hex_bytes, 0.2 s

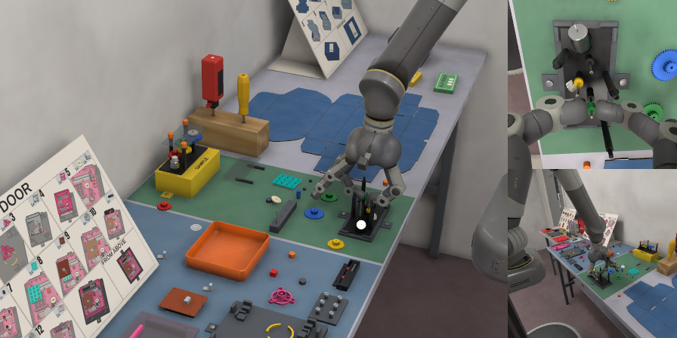R 250 954 1510, -6 100 1, -90 -6 43, 5, tips 0 -16 157, 30 102 173, 0 12 160, -30 100 173. Base. Camera 1002, 1 50 86, 100 -1 0

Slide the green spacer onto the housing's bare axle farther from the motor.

8057F9879800800800FFF8008008008007F07FE8007F47F1800800800800800800
